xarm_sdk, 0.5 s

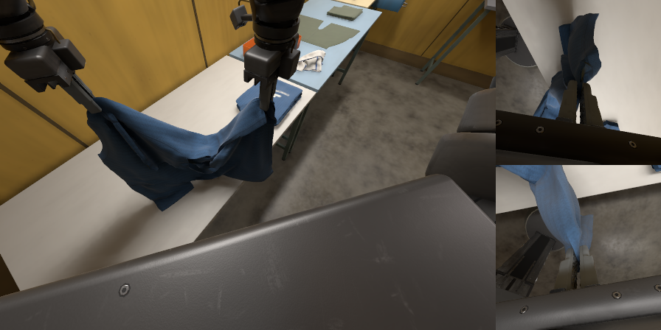R 403 -138 1238, 0 0 -100, 67 -75 0, 6. L 488 234 1244, -1 0 -100, 99 11 -1, 7. Base. Head -15 60. Camera 115 -17 1492, 48 -13 -87, -26 -97 0
right.set_servo_cartesian([403.1, -138.2, 1237.6, -179.9, 0.0, 41.7])
right.set_gripper_position(48)
left.set_servo_cartesian([487.8, 233.9, 1243.8, -179.7, 0.0, 96.2])
left.set_gripper_position(52)
base.move(0.0, 0.0, 0.0)
head.move(-15.0, 60.1)

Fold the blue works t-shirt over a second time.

right.set_servo_cartesian([403.6, -146.7, 1246.5, -179.9, 0.1, 44.5])
right.set_gripper_position(56)
left.set_servo_cartesian([483.5, 237.6, 1251.6, -180.1, 0.2, 95.7])
left.set_gripper_position(55)
base.move(-0.1, 0.0, 0.0)
